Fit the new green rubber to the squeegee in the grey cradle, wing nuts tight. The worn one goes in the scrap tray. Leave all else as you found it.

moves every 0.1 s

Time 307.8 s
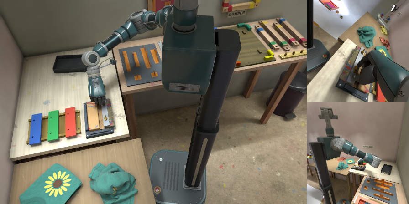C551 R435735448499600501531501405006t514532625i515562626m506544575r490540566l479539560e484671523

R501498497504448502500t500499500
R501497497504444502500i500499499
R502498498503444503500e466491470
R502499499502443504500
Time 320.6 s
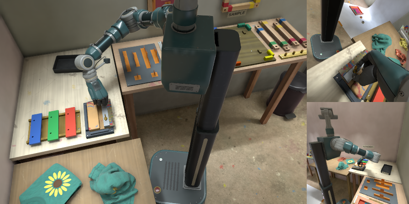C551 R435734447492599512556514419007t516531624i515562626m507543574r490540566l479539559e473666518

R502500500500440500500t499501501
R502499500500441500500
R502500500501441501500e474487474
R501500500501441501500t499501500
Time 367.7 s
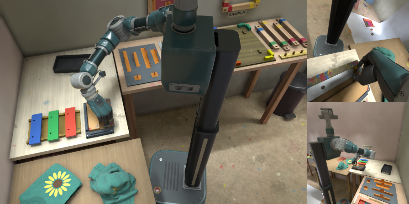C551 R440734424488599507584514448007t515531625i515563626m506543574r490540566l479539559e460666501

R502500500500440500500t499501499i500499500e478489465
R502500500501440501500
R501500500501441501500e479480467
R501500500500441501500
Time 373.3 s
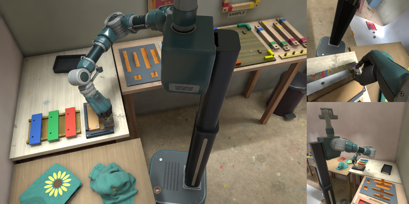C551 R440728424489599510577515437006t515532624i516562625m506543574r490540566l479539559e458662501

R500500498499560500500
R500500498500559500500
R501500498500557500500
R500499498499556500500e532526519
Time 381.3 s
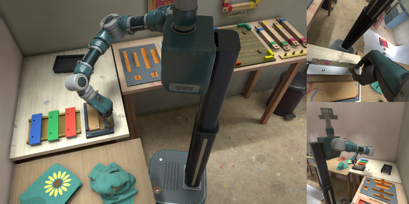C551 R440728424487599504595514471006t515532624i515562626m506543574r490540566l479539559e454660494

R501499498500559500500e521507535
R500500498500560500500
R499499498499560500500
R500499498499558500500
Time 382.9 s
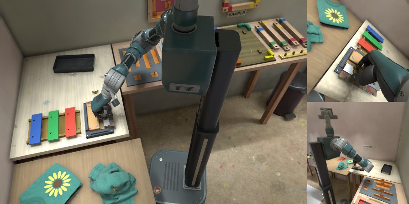C551 R440734423513599503404514476006t515532624i515562626m506543574r490540566l479539559e485690506

R501501499501450500500e486468525
R502500498500443501500
R502499498500442501500i500501500
R502499498500442500500
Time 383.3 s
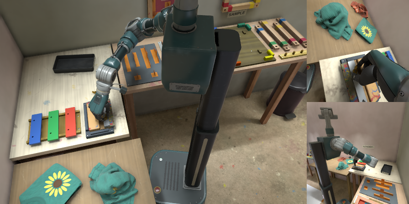C551 R440734424508599512445514418006t516532624i515563626m506543574r490540566l479539559e479677514

R502499499500443500500t498500501
R502499499499443500500i500499500
R502500499499442500500t498499500
R502500499500440500500
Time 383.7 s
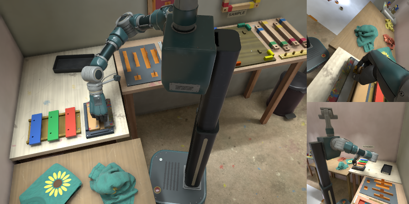C551 R440734424497599514520514403007t516532625i515563626m506543574r490540566l479539559e469668511

R502500499500439500500
R502499499500439500500t498500500i500498499
R502499499500440500500t498500500
R503500500501440500500
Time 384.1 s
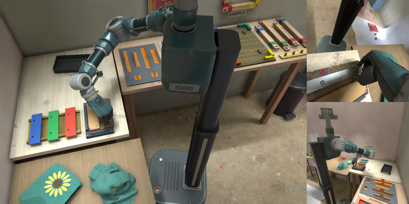C551 R440734424487599505590514459007t515531625i515563625m506543574r490540566l479539559e459666499

R502500500501440500500e478489465
R502500500501440500500e478482466
R501499500501440500500
R501499500501447500500e486484475
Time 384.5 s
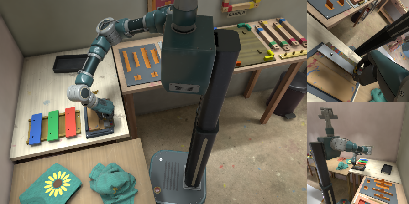C551 R440734424487599494591514539007t514531625i515562625m506543574r490540566l479539559e451660486

R501500500501468500500
hold
Rt500501499
hold
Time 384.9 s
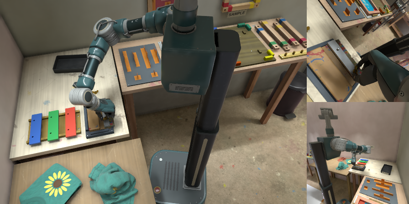C551 R440734424488599493582514555007t514530624i515562625m506543574r490540566l479539559e449658482

R501497499500503500500
R501487499500510500500t500502500
R501480499500521500500
R501484498500538500500
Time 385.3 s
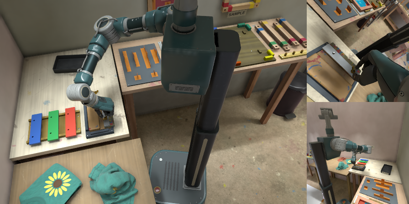C551 R440730424487599494589514543005t515532624i515561625m506543574r490540566l479539559e449657485

R501493498500552500500t500499500i500501500e511507525
R501498499500558499500e515508531
R501498499499559500500
R501498498499559500500
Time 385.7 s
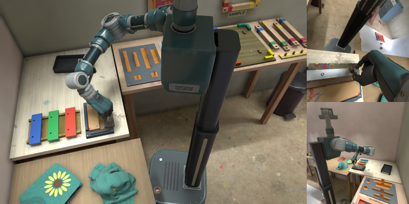C551 R440728424487599506590514459006t514531624i516562625m506543574r490540566l479539559e455660496

R500499498500559500500e522506535
R500500498500559499500
R500500498500559500500
R500500498500558500500
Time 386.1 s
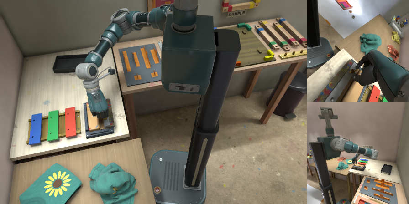C551 R440728424494599513541515410007t514531624i516562625m506543574r490540566l479539559e464662509

R500499498499557500500e529519521
R500499498499556500500e534533514
R500500499500557500500
R500500500500558500500
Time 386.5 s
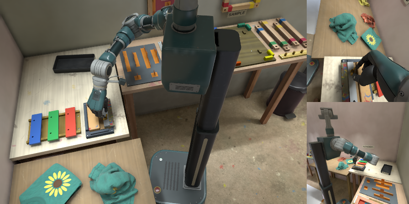C551 R440728424507599512455514412007t514531624i516562625m506543574r490540566l479539559e475672515

R499500499500559500500
R500501500500560500500
R500504500501557500500
R500512500501545500500
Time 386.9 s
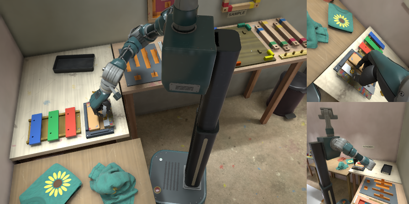C551 R440729424513599503406514470007t514531624i516562625m506543574r490540566l479539559e482685509

R501519499501527500500
R501517499501499500500
R502509499501473500500
R501502499501454500500e488471524
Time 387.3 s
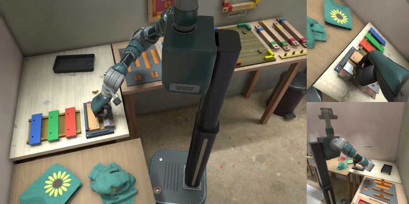C551 R440734424513599506409514461007t514531624i516562625m506543574r490540566l479539559e484688508

R502500498500445500500
R501499497500442501500
R502499498499442501500
R502499498499444500500t500501500
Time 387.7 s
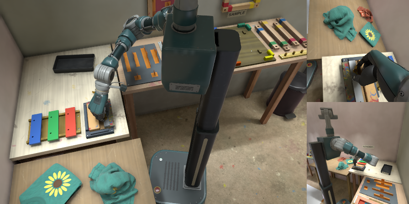C551 R440734424506599513455514412007t515531624i515563625m506543574r490540566l479539559e477675515

R502499498500445500500i500500501
R502499498500444500500
R503500499500442500500
R503500499500441500500i500499500
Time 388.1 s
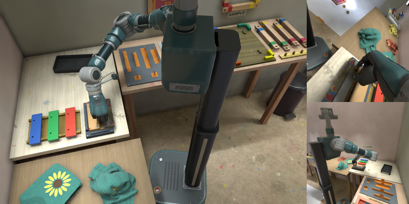C551 R440734424496599514530515406007t516531624i515563626m506543574r490540566l479539559e467667510

R503500499500440500500t499501500
R502500500500440500500i500498499
R502500500500440500500
R502500500500440501500t499501500e479490466
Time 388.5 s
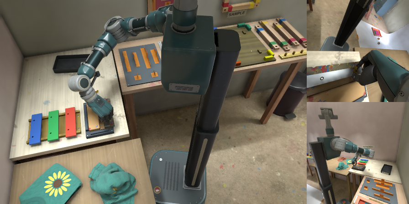C551 R440734424487599504594514469007t515531624i515562625m506543574r490540566l479539559e457665497

R501500500500440501500
R501500501500441500500
R501500500500442500500e485487472
R500493500500463500500
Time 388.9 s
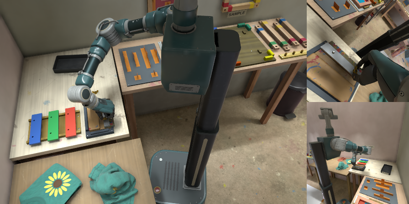C551 R440734424488599493588514546007t515531625i515562625m506543574r490540566l479539559e450660485

R501483499501493500500t499502500
R501481499501525500500
R501488499500546500500
R501496498500557500500t501499500i500501500
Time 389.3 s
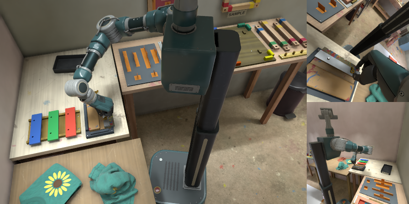C551 R440728424486599499599514510005t514533625i515561625m506543574r490540566l479539559e451659488

R501498498500559500500e517509532
R500498498500559500500
R500499498499559500500
R500500498499560500500e523506535
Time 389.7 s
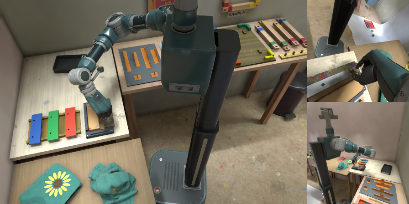C551 R440728424489599510574514434006t515531625i516562625m506543574r490540566l479539559e458663501

R500499498499560500500
R500499498500558499500
R500500498500557499500e525511523
R500500498499556500500e533528516
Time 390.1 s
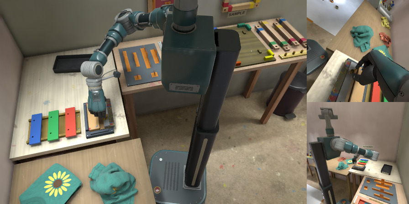C551 R440728424500599514503514401006t515531625i516562625m506543574r490540566l479539559e468665513

R500500499499557500500e535535510
R500500500500558500500
R500500500501558500500
R500501499501559500500
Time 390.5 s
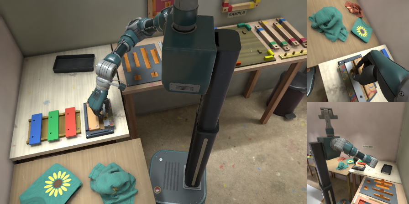C551 R440728424510599510431514429006t515531625i516562625m506543574r490540566l479539559e479678514

R500502499500560500500
R500507499500552500500
R500516500501537500500
R500519500502513500500
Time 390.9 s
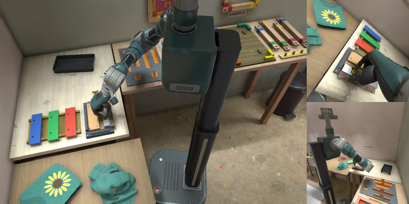C551 R440731424514599502403514480006t515531625i516562625m506543574r490540566l479539559e485690505

R501513499501485500500
R501504498501462501500e492477522
R502501499500449501500e486467526
R502500498500443501500
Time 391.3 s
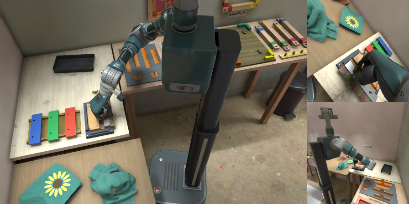C551 R440734424511599509424514437007t516531625i515562625m506543574r490540566l479539559e483684511

R502499498500442500500
R502499498500442500500
R502499498500443500500t499500499
R502499498499442500500t498500499
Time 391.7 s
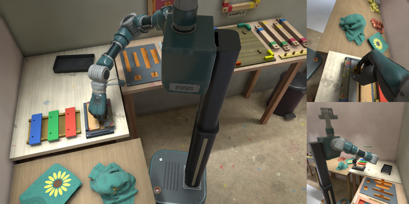C551 R440734424502599515482515403007t516531625i515563625m506543574r490540566l479539559e473671514

R502499499499441500500
R502500499499440500500
R503500499500440500500i500499500
R503500499500440500500t498500500
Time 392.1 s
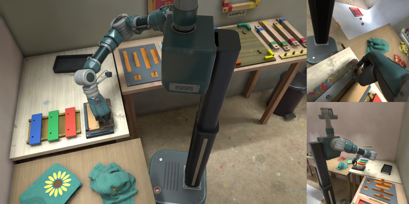C551 R440734424490599510567514427007t515531624i515563625m506543574r490540566l479539559e463667505

R502499500500440500500
R502499500500440500500
R502500500501440501500e479488466
R501500500501440501500i500499500e478481466
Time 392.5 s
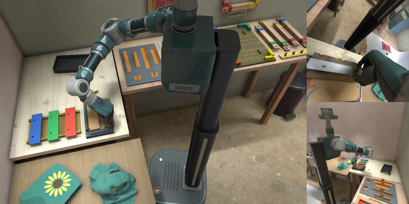C551 R440734424486599500599514501007t515531624i515562625m506543574r490540566l479539559e455664492

R501500500501441500500t499501501
R501500500500450500500
R501500500500471500500
hold
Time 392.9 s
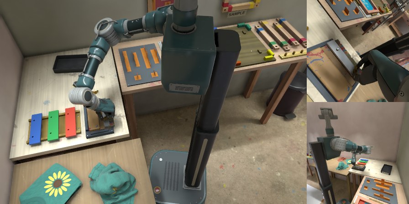C551 R440734424488599492583514553007t514531625i515562626m506543574r490540566l479539559e449659483

hold
R501490499500508500500t500502499e499494504
R502481498500518500500
R501482498500535500500
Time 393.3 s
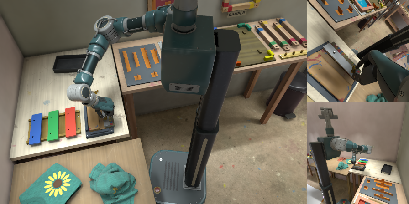C551 R440730424488599493588514545005t514532624i515562626m506543574r490540566l479539559e449657485

R501491498500550500500t500499500
R501497499500558499500e514509529
R501498498500559499500
R500498498500559500500
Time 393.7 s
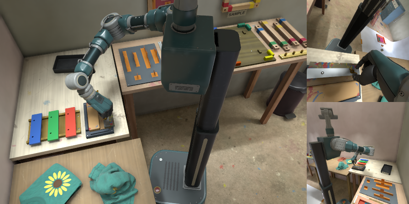C551 R440728424487599505592514463006t514532624i515562626m506543574r490540566l479539559e454660496

R500499498500559500500t501500500e521506535
R500499498500559500500
R500500498500559500500
R500500498499558500500
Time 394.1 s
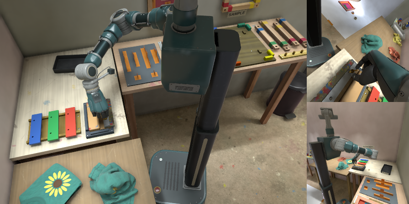C551 R440728424495599514535515408006t515532624i515562625m506543574r490540566l479539559e463662509

R501500499499557500500e528516523
R500499499499556500500e534531515
R500500499500557500500
R500500500500558499500
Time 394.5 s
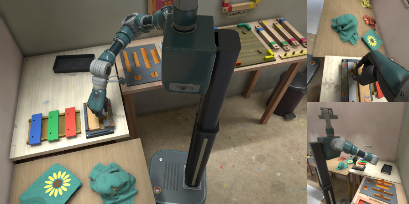C551 R440728424506599513459514410006t515532624i515562625m506543574r490540566l479539559e475672515

R499500499500559500500
R499501499501559500500
R500503499501559500500
R500510500501548500500
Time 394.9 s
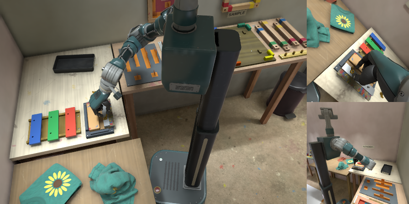C551 R440728424513599504406514468006t515532624i515562625m506543574r490540566l479539559e482684510

R501519500501532500500
R501518499501504500500
R502510498501478500500
R501502499501457501500
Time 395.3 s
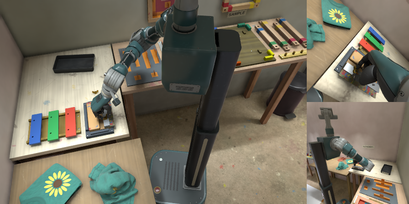C551 R440734424513599505408514464006t515532624i515562625m506543574r490540566l479539559e484688507

R502500498500446501500
R501500498500442501500
R502499498500442500500t499500500
R502499498500444500500
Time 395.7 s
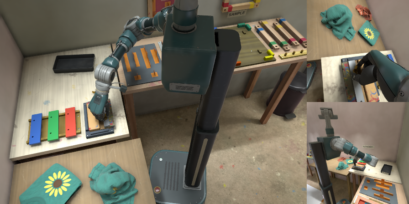C551 R440734424505599514460515409006t516531625i515563626m506543574r490540566l479539559e477676514

R502499498499445500500
R502500498499444500500
R502500499500442500500t498500500
R502499499500441500500
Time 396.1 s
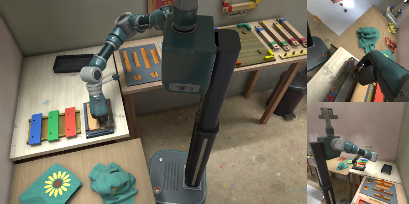C551 R440734424494599513536515408006t516531625i515563626m506543574r490540566l479539559e468668510

R503499499500440500500
R503500499500440500500
R503500500501440500500e475491464
R502500500501440500500
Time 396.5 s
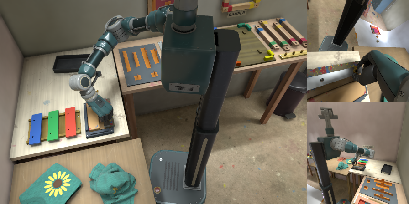C551 R440734424486599505592515464006t514531625i515562626m506543574r490540566l479539559e458665498

R502499500501440500500t501500500e478487464
R502500500501440500500e480483467
R501499500501440500500
R500500500501453500500
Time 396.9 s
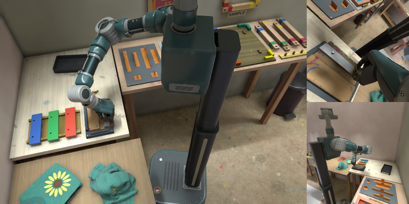C551 R440734424487599495592514535006t515531625i515562626m506543574r490540566l479539559e450659485

R501500499501475500500
R501500500
hold
hold
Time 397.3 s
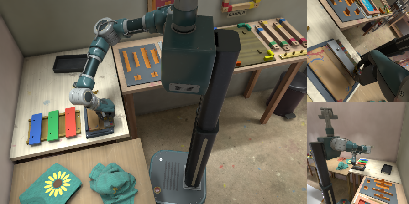C551 R440734424488599493582514555006t515531625i515562625m506543574r490540566l479539559e449658482

hold
R501499498501516498500t500498500i500502500e501501503
R501499498501532496500
R499500498502543494500
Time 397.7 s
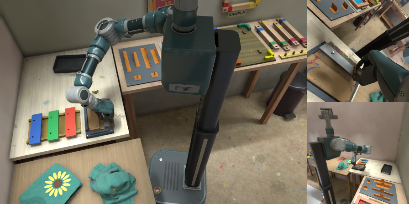C551 R440734424490599496592511537008t515530625i516563625m506543574r490540566l479539559e449659484

R499500497501547493500
R499499497500549493500e512511522
R499499497499546492500
R498499494497533489500
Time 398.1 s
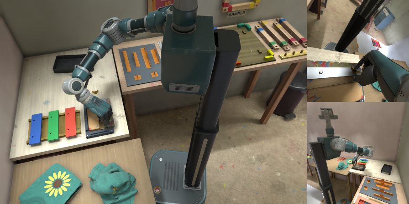C551 R440734423501600500594499466009t515530625i516564625m506543574r490540566l479539559e454664492

R497500491495519487500
R497500492496508491500
R499500496498502496500
hold
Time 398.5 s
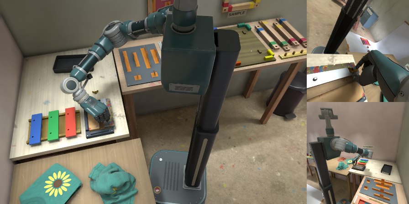C551 R439734421511599494589487456009t515530625i516564625m506543574r490540566l479539559e456667492

hold
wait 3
R500500499
hold
hold
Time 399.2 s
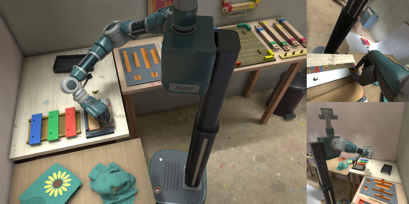C551 R439734421511599494589488456009t515530625i516564625m506543574r490540566l479539559e456668492

hold
R503500499500499500500
R504500498500498500500
hold
hold
